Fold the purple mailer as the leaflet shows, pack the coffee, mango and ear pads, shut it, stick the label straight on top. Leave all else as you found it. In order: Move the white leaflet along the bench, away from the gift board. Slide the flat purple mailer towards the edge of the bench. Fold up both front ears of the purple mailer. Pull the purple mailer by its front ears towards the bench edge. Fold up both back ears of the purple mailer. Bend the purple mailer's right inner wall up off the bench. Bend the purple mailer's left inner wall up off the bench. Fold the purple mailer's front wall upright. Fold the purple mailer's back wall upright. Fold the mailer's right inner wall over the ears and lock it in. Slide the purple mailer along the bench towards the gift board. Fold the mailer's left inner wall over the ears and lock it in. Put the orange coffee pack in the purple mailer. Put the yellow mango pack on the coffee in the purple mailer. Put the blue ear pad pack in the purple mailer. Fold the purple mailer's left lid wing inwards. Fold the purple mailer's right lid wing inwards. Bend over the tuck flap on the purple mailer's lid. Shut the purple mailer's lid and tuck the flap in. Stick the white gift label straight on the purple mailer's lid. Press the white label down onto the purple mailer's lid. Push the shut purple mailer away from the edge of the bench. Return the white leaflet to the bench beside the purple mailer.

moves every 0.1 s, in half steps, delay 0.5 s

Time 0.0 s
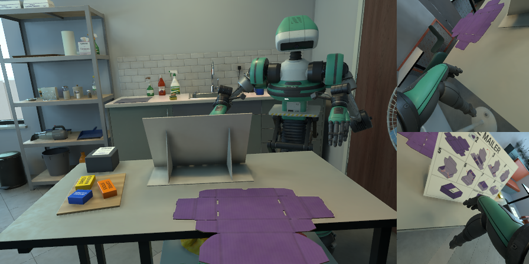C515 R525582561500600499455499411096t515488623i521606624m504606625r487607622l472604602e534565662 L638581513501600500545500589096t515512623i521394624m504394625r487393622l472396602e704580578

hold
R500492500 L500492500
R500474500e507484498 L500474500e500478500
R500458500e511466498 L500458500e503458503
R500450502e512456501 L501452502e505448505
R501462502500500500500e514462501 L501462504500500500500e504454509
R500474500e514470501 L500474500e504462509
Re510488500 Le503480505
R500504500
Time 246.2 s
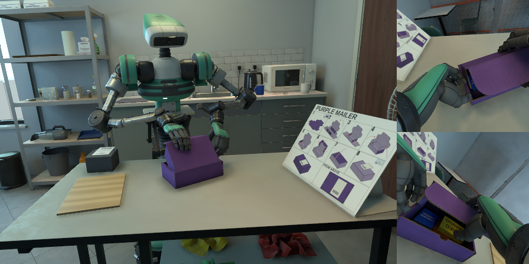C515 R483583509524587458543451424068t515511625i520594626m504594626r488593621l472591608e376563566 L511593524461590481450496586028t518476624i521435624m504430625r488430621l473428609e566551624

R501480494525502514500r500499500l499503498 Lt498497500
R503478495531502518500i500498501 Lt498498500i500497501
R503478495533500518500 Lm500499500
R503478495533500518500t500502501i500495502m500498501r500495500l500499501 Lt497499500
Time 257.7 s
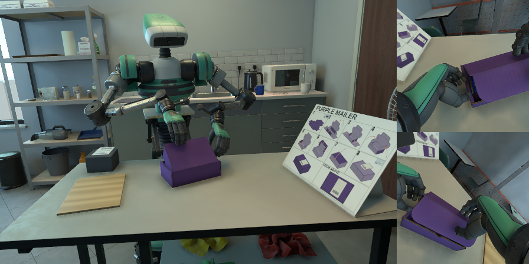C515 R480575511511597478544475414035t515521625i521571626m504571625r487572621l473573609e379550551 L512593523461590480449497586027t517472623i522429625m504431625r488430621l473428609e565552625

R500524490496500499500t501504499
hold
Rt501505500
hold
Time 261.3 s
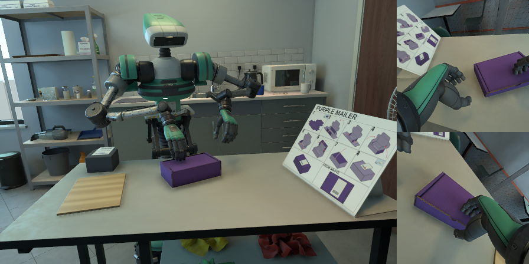C515 R477592517502600497545496411049t515515625i521579625m504578625r487580621l473582609e380552553 L522581535462591482448495585046t515483624i521422626m504423625r488422621l473421609e575537637

hold
hold
hold
hold
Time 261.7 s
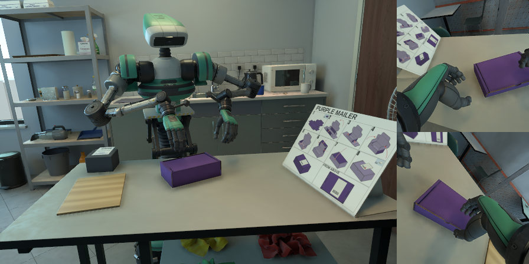C515 R477581516502600496545496411050t515515625i521579625m504579625r487580621l473582609e380550551 L522581535462591482448495585046t515483624i521422626m504423625r488422621l473421609e575537637

R500498502
R499496504
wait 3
Rt500499500i500502500m500499499
Rt500493500i498509501m500487493r500492498l500498500
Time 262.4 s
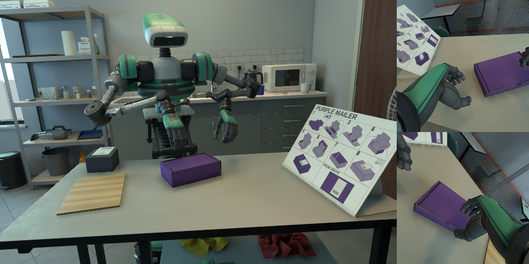C515 R477580517502600497545496411050t515515625i521579625m504579625r487580621l473582609e381549550 L522581535462591482448495585046t515483624i521422626m504423625r488422621l473421609e575537637

Rt500483501i496518501m501471477r501477487l502481497
Rt500477499i495521499m502469459r502462464l506462481 L500500500
Rt500481497i496515496m502481463r502472456l506462459
Rm501494479r501487462l501479460
Rt500496499m500498493l502496475
Rm500500494r501500493
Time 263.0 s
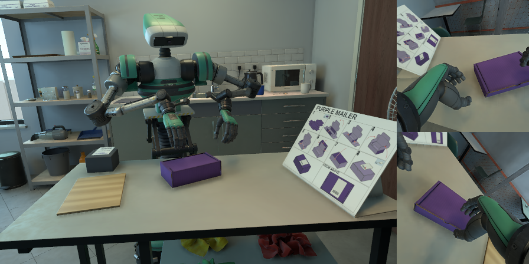C515 R477580517502600497545496411051t515513625i521583626m504575623r487578621l473581609e381549550 L522581535462591482448495585046t515483624i521422626m504423625r488422621l473421609e575537637

Rr501500498
Rl501500498
Rr500500499 B500503498
Rl500500498 B502510493
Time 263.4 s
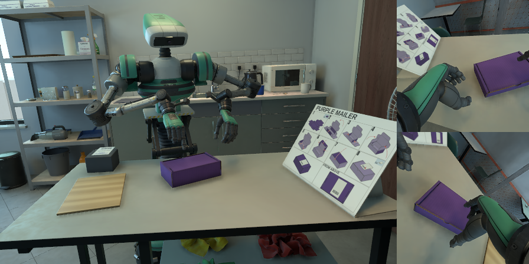C515 R477580517502600497545496411069t515489623i515601625m506544580r489540574l478537571e381549550 L522582535462591482448495585046t515483624i521422626m504423625r488422621l473421609e575537636

B504521486
Rl500501499 B506531479
B507540474
Rl500501499 B508548469
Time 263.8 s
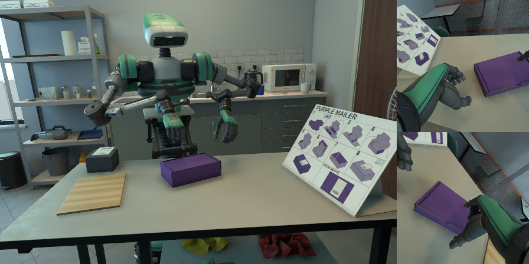C515 R477580517502600497545496411070t515488623i515601625m506544574r490540567l479538563e381549550 L522582535462591482448495585046t515483624i521422626m504423625r488422621l473421609e575537636

R502500500 B510554465
B511557461
B512558460
B512559460
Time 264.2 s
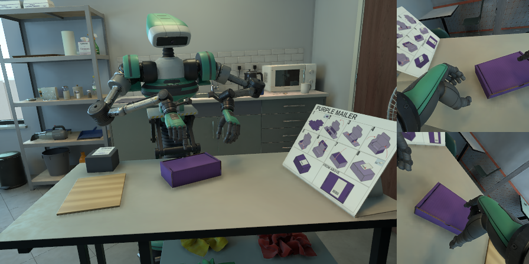C515 R480580517502600497542496409070t515488623i515601625m506544574r490540566l479538561e386549554 L526581533461591483451495587046t515483624i521422626m504423625r488422621l473421609e584537632

B511557462
B510554464
B509548467
B508541472
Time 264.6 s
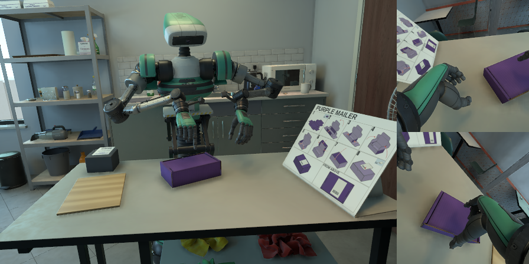C515 R492580516502600496532496405070t515488623i515601625m506544574r490540566l479539560e401549563 L539581528460591487460495592046t515483624i521422626m504423625r488422621l473421609e606537620

B506533478
B504524484
B502513491
hold
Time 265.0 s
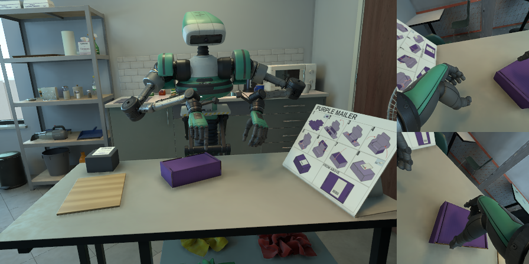C515 R504580514501600496521496402070t515488623i515601625m506544574r490540566l479539560e419549571 L552582520458591492471495596046t515483624i521422626m504423625r488422621l473421609e629537604

hold
hold
hold
hold
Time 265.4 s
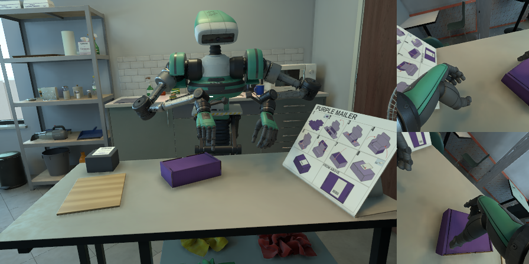C515 R511580511500600496514496401070t515488623i515601625m506544574r490540566l479539560e430549574 L560582514458590495478495597046t515483624i521422626m504423625r488422621l473421609e642537593

R499496506512492493500t500502500i500499500
R491494512524484485500t500507501i500493500
R485494513527480482500t500512501i500490500
R483494512524480477500t500515501
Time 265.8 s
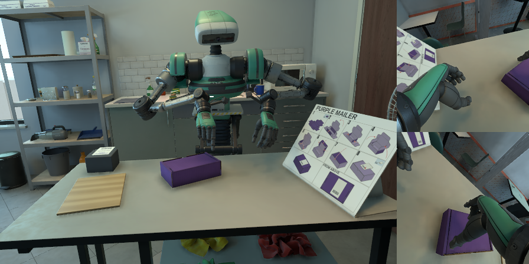C515 R511580511501600496514496401070t515488623i515601625m506544574r490540566l479539560e431549575 L559581514458591495479495598046t515483624i521422626m504423625r488422621l473421609e643537592

R479492511521480474500t500513500i500491499
R474490512517482471500t500512500i500489500
R466490512514484468500t500512500i500488500
R458492513508484465500t500512500i500488500
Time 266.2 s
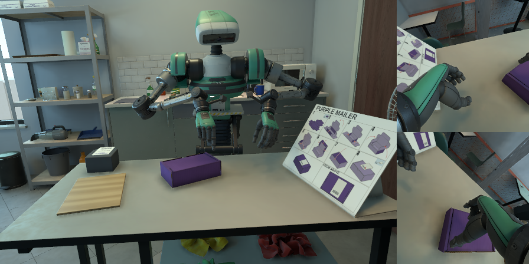C515 R511579513506600505520504402065t515491624i515597626m506544574r490540566l479539560e429548575 L560582514458591495479495598046t515483624i521422626m504423625r488422621l473421609e643537592

R448496510503488464500t500510500i500489500
R440498510499492463500t500509500i500495500
R429502512495498462500t500498500
R419504513490502465500t501507499i501489498m500500499r500500499l500500499
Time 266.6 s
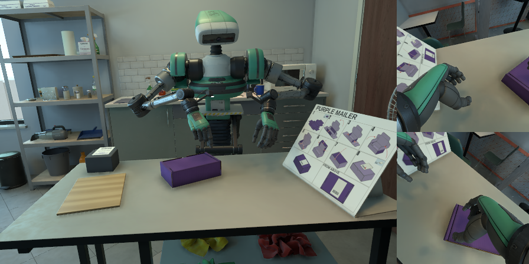C515 R507578516521595522535514408041t515508624i515584625m506544574r490540566l479539560e422546581 L560582514458591496479495598046t515483624i521422626m504423625r488422621l473421609e643537592

R406508517483508467500t500501500i499498500m500500501r499500500l501500500
R400508521480512471500t500505499i500496499m500500501
R402508524481514477500t499500500i499504500r500500501e470456581
R407508527479514483500i500502500e480460573
